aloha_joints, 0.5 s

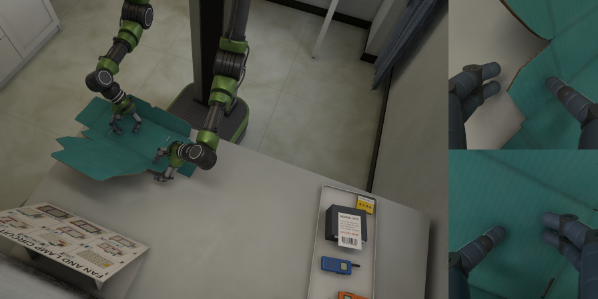R joints -13 13 80 40 -89 64, 561 -27 801, 31 12 -94, 54 -84 7, 39, tips 0 -28 144, 12 28 147, -12 29 146. L joints 15 25 56 55 -101 20, 650 194 827, 48 -48 -73, -66 -75 6, 50, tips 0 34 145, 12 -33 146, -12 -33 146. Torso joints 657. Base. Camera 995 627 1904, -44 -21 -87, -50 87 4
[0.257, 0.440, 0.978, 0.968, -1.758, 0.342, 0.39, 0.000, 0.034, 0.145, 0.012, -0.033, 0.146, -0.012, -0.033, 0.146, -0.235, 0.222, 1.389, 0.691, -1.561, 1.113, 0.31, 0.000, -0.028, 0.144, 0.012, 0.028, 0.147, -0.012, 0.029, 0.146, 0.657, 0.000, 0.000, 0.000]

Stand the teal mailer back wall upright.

[0.188, 0.413, 1.012, 0.933, -1.755, 0.260, 0.39, 0.000, 0.034, 0.145, 0.012, -0.033, 0.146, -0.012, -0.032, 0.146, -0.236, 0.222, 1.362, 0.682, -1.542, 1.105, 0.33, 0.000, -0.030, 0.146, 0.012, 0.028, 0.147, -0.012, 0.028, 0.147, 0.655, 0.000, 0.000, 0.000]
